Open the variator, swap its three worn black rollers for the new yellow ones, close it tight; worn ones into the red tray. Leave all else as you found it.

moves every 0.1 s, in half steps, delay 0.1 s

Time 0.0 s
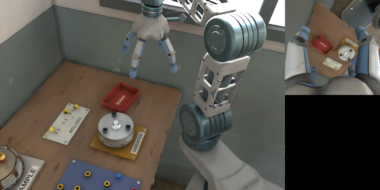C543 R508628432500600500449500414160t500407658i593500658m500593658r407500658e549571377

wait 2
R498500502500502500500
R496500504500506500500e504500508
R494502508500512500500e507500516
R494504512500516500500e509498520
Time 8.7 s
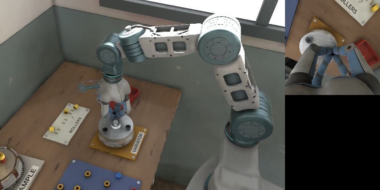C543 R481671409500600500534500594011t500486656i515500656m500516656r485500656e547582392

R500502502500392500500e502506498
R500502502500390500500
R500502502500390500500
R500502502500390500500
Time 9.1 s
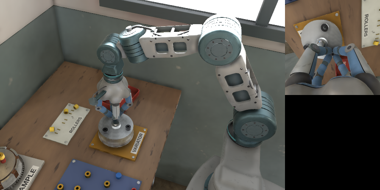C543 R481671409500600500468500595011t500485656i515500656m500516656r485500656e548583392

R500502500500390500500
R498502500500390500500
R498502500500390498500e496506500
R498502500500390500500
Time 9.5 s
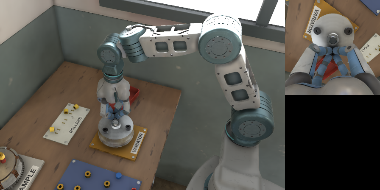C543 R481671409500600500410500544011t500485656i515500656m500516656r485500656e548582392

R498502500500392500500
R498502500500392500500
R498502500500392500500
R498502500500390500500
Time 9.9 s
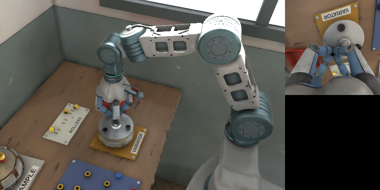C543 R481671409500600500405500468011t500485656i515500656m500516656r485500656e548582392

R498502500502390500500
R498502500502390500500
R498502500500392500500
R498502500500392498500
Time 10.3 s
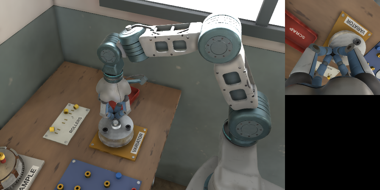C543 R481671409500600500465500406011t500485656i515500656m500516656r485500656e547581392

R500502498500390500500
R500502498500390500500
R500502498500392500500
R500502498502392500500
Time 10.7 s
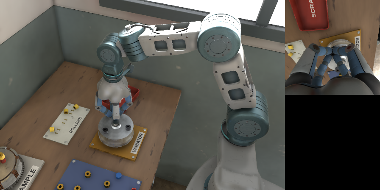C543 R481671409500600500541500409011t500485656i515500656m500516656r485500656e547581392

R500502498500390500500
R500502498500398500500
R500502500500434500500
hold
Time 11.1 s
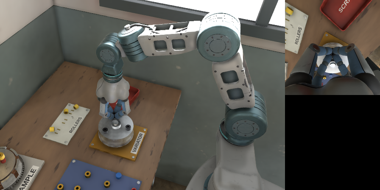C543 R481670409500600500587500451011t500485656i515500656m500516656r485500656e547581392

R500502500500496500500
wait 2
Rt500509495i484500491m500483491r516500491
R500500500500504500500t500499500i501500500m500499500r501500500
R500498500t500498500i502500500m500502500r498500500
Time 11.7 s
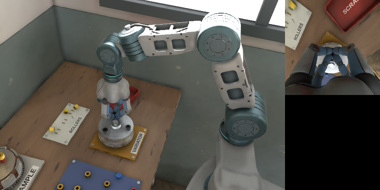C543 R481670409500600500589500455012t500485656i515500656m500516656r484500656e547580392

R500498500500512500500i502500500m500502500r498500500
R500496500500550500500
R500494500500592500500
R500494500500612500500m500500499
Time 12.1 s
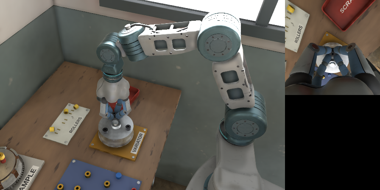C543 R481670409500600500582500442017t500483656i518500656m500519657r482500657e547580392

R500496500500616500500
R500496498500616500500
R500496498500616500500t500498501i501500501m500501501r498500501
R500498500500616500500t500497501i502500501m500502501
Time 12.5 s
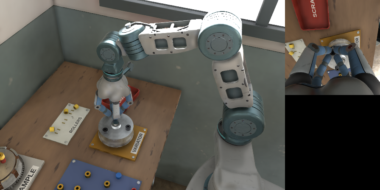C543 R481669409500600500514500401017t500483656i518500656m500519656r482500656e547579392

R500500502500616500500t500497501r497500501
R500500500498616500500t500498501i502500501
R500500500498616500500t500498501m500501501
R500500500500616500500
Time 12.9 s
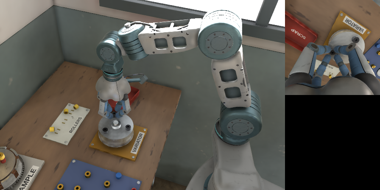C543 R481669409500600500436500423021t500480657i520500657m500520657r480500657e547578391

R500500500500616500500i501500500
R500500500500616500500
R500500500498616500500
R500500500500616500500e510528504
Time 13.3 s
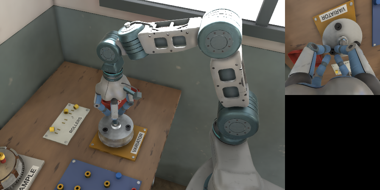C543 R481669409500600500400500496023t500479658i521500658m500521658r479500657e546578391

R500500500500616500500
R504500498500616500500
R496500500498616500500
R500502500500616500500
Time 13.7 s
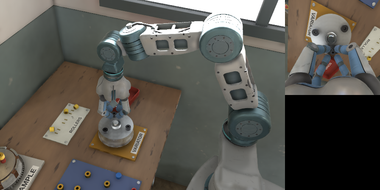C543 R481669409500600500430500571023t500479658i521500658m500521658r479500657e547581392

R504498500500616502500
R500500500500616502500
R500502500500616500500
R500502500500616500500
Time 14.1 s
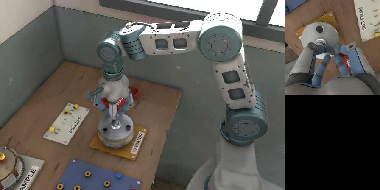C543 R481669409500600500506500600023t500479657i521500658m500521658r479500657e547580392

R498502500500616500500
R500504500500616500500
R500504500500616500500
R500504500500616500500
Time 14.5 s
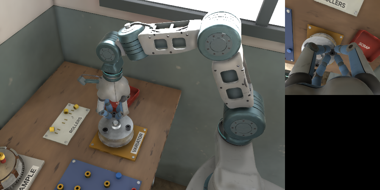C543 R481670409500600500584500554023t500479658i521500658m500521658r479500657e547579392

R500504500500608500500
R500504500500570500500r498500501
R500502498r497500501
hold
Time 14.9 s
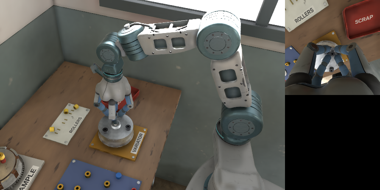C543 R481670409500600500600500495023t500479658i521500658m500521658r481500657e546579392

Rr496500501
hold
Rt500505500i495500500m500495500r502500501
hold
R500502500500498500500t500505500i495500500m500495500r503500501
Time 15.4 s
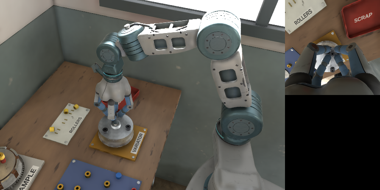C543 R481670409500600500600500495017t500482658i518500658m500518658r482500657e546579392

R500502500500496500500t500501499i499500499m500499499r499500500
R500502500500470500500t500506497i491500495m500491495r508500496
R500504500500428500500t500511493i482500490m500482490r517500490
R500502500500398500500t500515492i477500487m500477487r522500487
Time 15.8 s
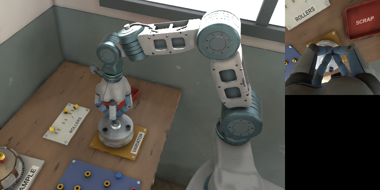C543 R481670409500600500599500510014t500484657i517500657m500516657r483500657e546579392

R500500500500386500500r520500488
R500500500500384500500t500513493m500479488
R500500500500384500500i479500488
R500500500500384500500
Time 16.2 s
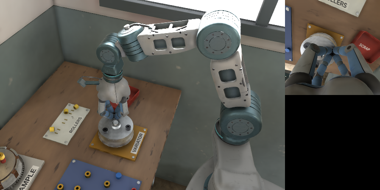C543 R481670409500600500553500585012t500484656i516500657m500515656r484500656e546579392

R500500500500384500500e506506500
R500500500500384500500
R500500500500384500500
R500500500500382498500
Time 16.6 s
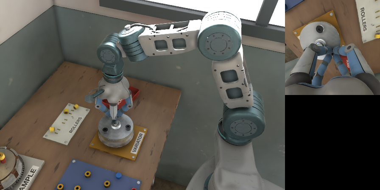C543 R481670409500600500483500598012t500484656i516500657m500515656r485500656e547579392

R500500500500382500500
R500500500500384500500
R500500500500384500500
R500500500500384498500
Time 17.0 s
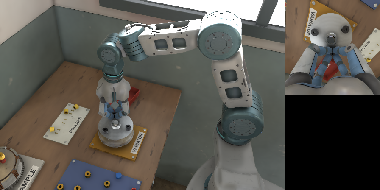C543 R481670409499600500415499553012t500485656i516500657m500515656r485500656e547579392

R500498500500384498500e502506500
R500498500500384500500
R500500500500384500500
R500500500500384500500
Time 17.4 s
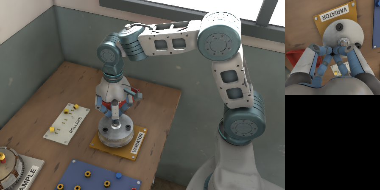C543 R481670409500600500407500463012t500485656i516500657m500515656r485500656e547580392

R500498500500384500500
R500498500500384500500
R500500500502384500500
R500500500502384500500
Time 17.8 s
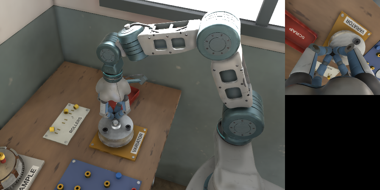C543 R481670409500600499456500410012t500485656i516500657m500516656r485500656e546580392

R500498500500384500500e504506500
R500498500500384500500
R500498500500384502500
R500500500500384500500
